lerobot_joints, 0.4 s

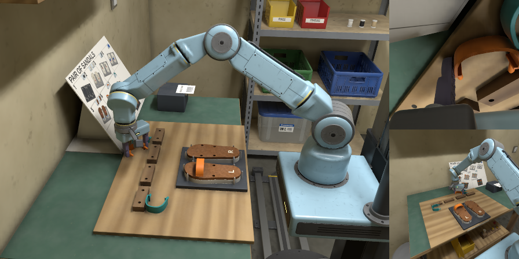R joints 11 52 21 77 -38 63 39, 678 5 27, 0 0 -100, -67 -74 0, 65. Torso joints 509. Camera 412 987 718, 5 -86 -52, -100 -6 2
{"j1.pos": 11.1, "j2.pos": 52.3, "j3.pos": 21.0, "j4.pos": 77.3, "j5.pos": -37.7, "j6.pos": 63.2, "j7.pos": 39.4, "grip.pos": 90, "t1.pos": 509.4}

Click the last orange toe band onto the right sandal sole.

{"j1.pos": 12.1, "j2.pos": 47.9, "j3.pos": 20.8, "j4.pos": 79.6, "j5.pos": -36.5, "j6.pos": 65.4, "j7.pos": 39.8, "grip.pos": 74, "t1.pos": 509.4}
